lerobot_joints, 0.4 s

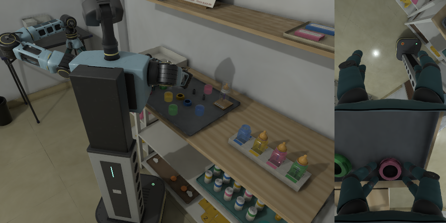R joints 56 16 -70 85 56 -95 -78, 470 -33 33, 0 0 -100, -75 66 0, 55, tips 19 -36 131, 19 36 131, -19 36 131, -19 -36 131. L joints 21 106 -2 129 -66 95 -54, 329 342 289, 0 0 -100, 0 -100 0, 112, tips 19 66 131, 19 -66 131, -19 -66 131, -19 66 131. Torso joints 721. Base. Camera -808 -388 893, 77 13 -62, 17 -99 0
{"right_j1.pos": 55.5, "right_j2.pos": 16.3, "right_j3.pos": -69.8, "right_j4.pos": 84.6, "right_j5.pos": 56.1, "right_j6.pos": -94.8, "right_j7.pos": -78.0, "right_grip.pos": 50, "right_thumb_x.pos": 18.8, "right_thumb_y.pos": -35.8, "right_thumb_z.pos": 131.1, "right_index_x.pos": 18.6, "right_index_y.pos": 35.9, "right_index_z.pos": 131.0, "right_middle_x.pos": -18.6, "right_middle_y.pos": 35.9, "right_middle_z.pos": 130.9, "right_ring_x.pos": -18.6, "right_ring_y.pos": -35.9, "right_ring_z.pos": 131.3, "left_j1.pos": 21.4, "left_j2.pos": 106.2, "left_j3.pos": -2.3, "left_j4.pos": 128.7, "left_j5.pos": -65.8, "left_j6.pos": 95.3, "left_j7.pos": -53.6, "left_grip.pos": 100, "left_thumb_x.pos": 18.6, "left_thumb_y.pos": 66.1, "left_thumb_z.pos": 131.1, "left_index_x.pos": 18.6, "left_index_y.pos": -66.1, "left_index_z.pos": 131.0, "left_middle_x.pos": -18.6, "left_middle_y.pos": -66.1, "left_middle_z.pos": 131.0, "left_ring_x.pos": -18.6, "left_ring_y.pos": 66.1, "left_ring_z.pos": 131.0, "t1.pos": 721.5, "forward.pos": 0.0, "left.pos": 0.0, "turn_left.pos": 0.0}

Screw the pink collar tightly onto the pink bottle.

{"right_j1.pos": 54.6, "right_j2.pos": 16.2, "right_j3.pos": -70.5, "right_j4.pos": 83.5, "right_j5.pos": 55.2, "right_j6.pos": -93.1, "right_j7.pos": -78.5, "right_grip.pos": 50, "right_thumb_x.pos": 18.8, "right_thumb_y.pos": -35.9, "right_thumb_z.pos": 131.1, "right_index_x.pos": 18.6, "right_index_y.pos": 35.6, "right_index_z.pos": 131.0, "right_middle_x.pos": -18.6, "right_middle_y.pos": 35.6, "right_middle_z.pos": 130.9, "right_ring_x.pos": -18.6, "right_ring_y.pos": -36.2, "right_ring_z.pos": 130.5, "left_j1.pos": 21.3, "left_j2.pos": 106.2, "left_j3.pos": -2.3, "left_j4.pos": 128.7, "left_j5.pos": -65.8, "left_j6.pos": 95.3, "left_j7.pos": -53.6, "left_grip.pos": 100, "left_thumb_x.pos": 18.6, "left_thumb_y.pos": 66.1, "left_thumb_z.pos": 131.1, "left_index_x.pos": 18.6, "left_index_y.pos": -66.1, "left_index_z.pos": 131.0, "left_middle_x.pos": -18.6, "left_middle_y.pos": -66.1, "left_middle_z.pos": 131.0, "left_ring_x.pos": -18.6, "left_ring_y.pos": 66.1, "left_ring_z.pos": 131.0, "t1.pos": 721.5, "forward.pos": -0.2, "left.pos": -0.1, "turn_left.pos": 0.0}
